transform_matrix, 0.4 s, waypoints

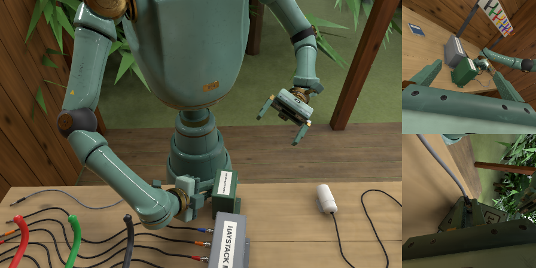R 386 -152 49, -25 81 -53, -46 39 80, 14. L 394 74 194, 45 -89 -12, -79 -45 41, 110. Base. Camera 792 -361 694, -66 32 -68, 48 88 -5
right matrix: -0.850 -0.464 -0.247 0.386 -0.446 0.386 0.808 -0.152 -0.280 0.797 -0.535 0.049; gripper: 0.014
left matrix: 0.418 -0.792 0.446 0.394 0.088 -0.453 -0.887 0.074 0.904 0.410 -0.119 0.194; gripper: 0.110
base: 0.000 0.000 0.000

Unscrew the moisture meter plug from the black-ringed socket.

right matrix: -0.688 -0.724 0.055 0.384 -0.587 0.599 0.545 -0.152 -0.428 0.342 -0.837 0.047; gripper: 0.000
left matrix: 0.418 -0.791 0.446 0.395 0.089 -0.453 -0.887 0.074 0.904 0.410 -0.119 0.193
